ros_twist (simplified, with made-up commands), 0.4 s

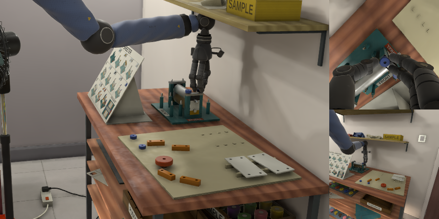R 870 -608 904, -6 -1 -100, -99 -10 6, 22, tips 0 -23 176, 15 21 178, -15 21 177. Base. Camera -1007 -1558 1464, 82 49 -30, 52 -85 4

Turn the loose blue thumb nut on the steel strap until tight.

twist: {linear: {x: -0.001, y: 0.002, z: 0.016}, angular: {x: 0.01, y: 0.01, z: 0.83}}
gripper: {position: 0.024}
thumb: {thumb_x: 0.000, thumb_y: 0.000, thumb_z: 0.000}
index: {index_x: 0.000, index_y: 0.004, index_z: 0.000}
middle: {middle_x: 0.000, middle_y: 0.000, middle_z: 0.000}
cmd_vel: {linear: {x: 0.000, y: 0.000}, angular: {z: 0.000}}
